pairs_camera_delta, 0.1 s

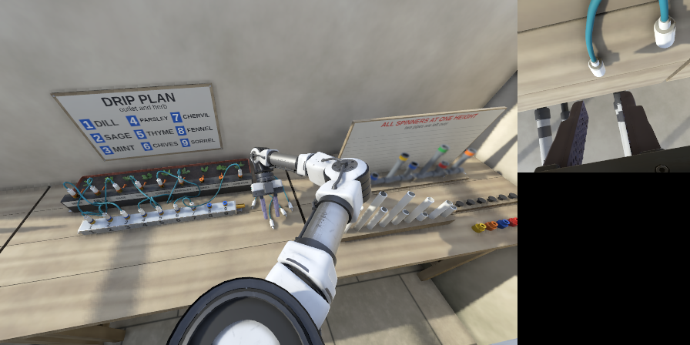R 47 154 694, 17 97 -15, 98 -15 14, 32. Base. Head -9 46. Camera 661, 0 -69 -72

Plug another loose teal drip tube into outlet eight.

position x=+2 y=+20 z=+15 rotation rx=+0.0 ry=+0.3 rz=+0.3 | base forward=+0 left=+0 turn_left=+0.0
